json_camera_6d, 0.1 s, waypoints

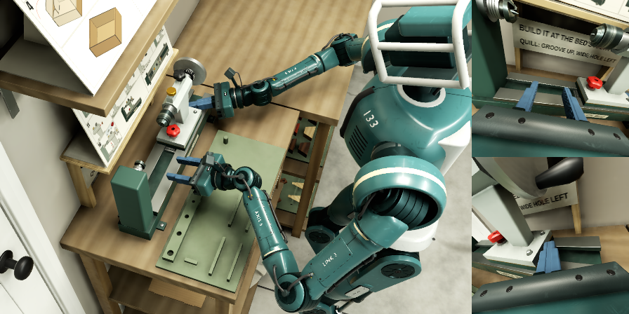R -131 -152 1653, -98 18 8, -8 -75 65, 0. L -157 31 1470, -89 -14 44, 39 -73 56, 48. Base. Camera 1324, 4 -59 -80
{"right": {"position": [-0.131, -0.152, 1.653], "rotation": [-0.178, -0.633, -0.754, -0.082, -0.754, 0.652], "gripper": 0.000}, "left": {"position": [-0.157, 0.031, 1.470], "rotation": [-0.241, -0.667, -0.705, 0.388, -0.732, 0.560], "gripper": 0.048}, "base": [0.000, 0.000, 0.000]}

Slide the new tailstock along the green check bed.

{"right": {"position": [-0.138, -0.134, 1.639], "rotation": [-0.178, -0.637, -0.750, -0.104, -0.746, 0.658], "gripper": 0.000}, "left": {"position": [-0.158, 0.032, 1.469], "rotation": [-0.243, -0.666, -0.705, 0.388, -0.733, 0.559], "gripper": 0.048}, "base": [0.000, 0.000, 0.000]}
